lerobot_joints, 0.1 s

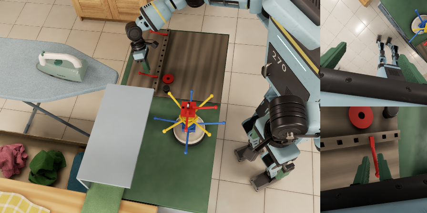R joints 92 49 -107 54 125 -72 20, 530 -407 74, -4 41 -91, 42 83 36, 18. L joints -12 145 39 83 140 -99 27, 401 312 519, 0 0 -100, 0 -100 0, 110. Torso joints 515. Base. Camera 698 519 1323, -10 -49 -87, -93 37 -10
{"right_j1.pos": 92.1, "right_j2.pos": 48.9, "right_j3.pos": -107.0, "right_j4.pos": 54.1, "right_j5.pos": 125.3, "right_j6.pos": -72.4, "right_j7.pos": 20.4, "right_grip.pos": 17, "left_j1.pos": -11.7, "left_j2.pos": 144.7, "left_j3.pos": 38.8, "left_j4.pos": 83.4, "left_j5.pos": 139.9, "left_j6.pos": -99.4, "left_j7.pos": 26.5, "left_grip.pos": 100, "t1.pos": 514.6, "forward.pos": 0.0, "left.pos": 0.0, "turn_left.pos": 0.0}

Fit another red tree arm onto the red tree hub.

{"right_j1.pos": 92.0, "right_j2.pos": 48.9, "right_j3.pos": -106.9, "right_j4.pos": 54.4, "right_j5.pos": 125.2, "right_j6.pos": -72.0, "right_j7.pos": 20.5, "right_grip.pos": 17, "left_j1.pos": -11.7, "left_j2.pos": 144.7, "left_j3.pos": 38.7, "left_j4.pos": 83.3, "left_j5.pos": 139.9, "left_j6.pos": -99.4, "left_j7.pos": 26.5, "left_grip.pos": 100, "t1.pos": 514.6, "forward.pos": 0.0, "left.pos": 0.0, "turn_left.pos": 0.0}
